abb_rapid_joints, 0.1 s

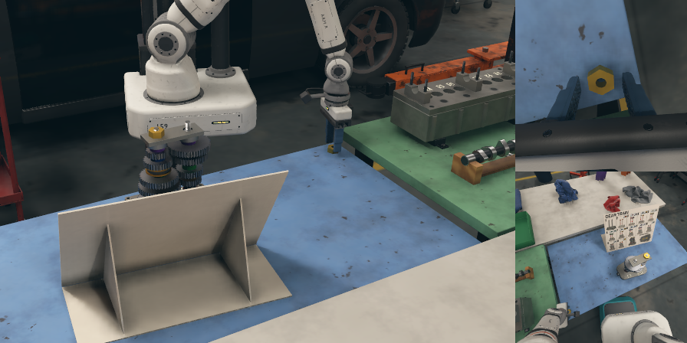R joints -72 40 121 0 19 -25, 200 422 26, 0 0 -100, -99 -10 0, 48. Torso joints 493. Base. Camera 1887 -135 902, -86 18 -48, 19 98 2
MoveAbsJ [-71.6,39.9,120.7,0.5,19.3,-24.6], vmax, fine, tool0;
g_MoveTo 47.6;
Set_torso [492.9];
Set_base [0.0,0.0,0.0];

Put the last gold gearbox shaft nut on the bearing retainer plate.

MoveAbsJ [-71.6,41.2,120.6,0.5,18.0,-24.7], vmax, fine, tool0;
